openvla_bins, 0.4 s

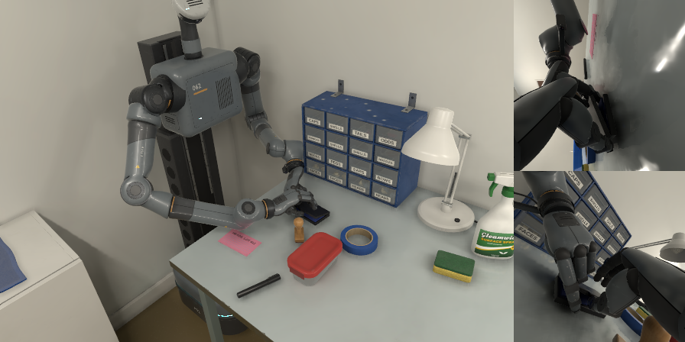R 162 124 1305, 72 43 55, 61 -77 -18, 29, tips 17 25 123, 26 70 125, 6 71 125, -15 71 121. L 169 125 1359, 57 81 -10, 64 -37 67, 45, tips 11 -5 125, 27 -89 126, 6 -45 64, -14 -43 56. Camera 850, -10 -85 -52

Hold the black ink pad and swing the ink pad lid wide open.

128 128 128 128 128 128 70 127 127 128 128 128 128 128 128 128 128 128 128 128 128 128 128 128 128 134 128 137 128 129 119 128 128 128 129 128 128 128
